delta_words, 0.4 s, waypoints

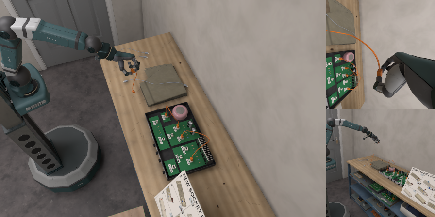R -139 982 852, 44 71 -55, 78 0 62, 5, tips 17 33 107, 19 60 107, 7 46 62. Base. Camera 1410, 0 83 55, 100 0 0

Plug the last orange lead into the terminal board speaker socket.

R right 1 near 1 ccw 1 close 5t502509494i501493497m500499501 B558494373
